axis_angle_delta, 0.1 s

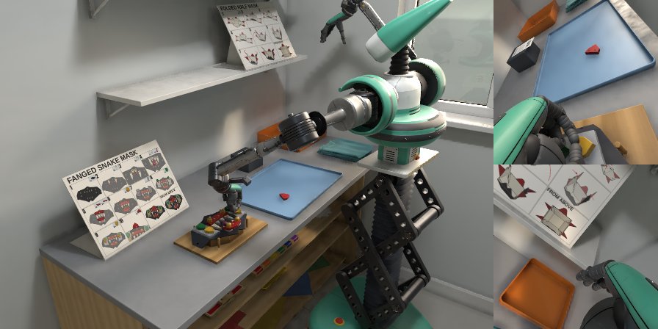R 507 -335 569, 0 0 -100, 99 10 0, 96, tips 15 -12 123, 21 106 124, 4 106 125, -13 107 122, -28 104 102. L 332 503 64, -6 -5 -100, -44 90 -2, 0, tips 17 -39 106, 19 -53 107, 6 -44 74, -10 -40 66, -22 -39 59. Base. Camera -637 1414 827, 65 -65 -40, -71 -70 -2

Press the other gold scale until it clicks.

right position: 0.1 0.2 0.1; rotation: -0.80 0.59 0.10 0.1
left position: 0.0 -1.1 2.9; rotation: 0.00 0.01 1.00 1.5; gripper: 1.6; thumb: -0.1 1.5 0.1; index: -0.3 -1.9 0.0; middle: 0.0 0.0 0.0; ring: 0.0 0.0 -0.1; little: 0.0 0.0 0.0
base: 0.0 0.0 0.0
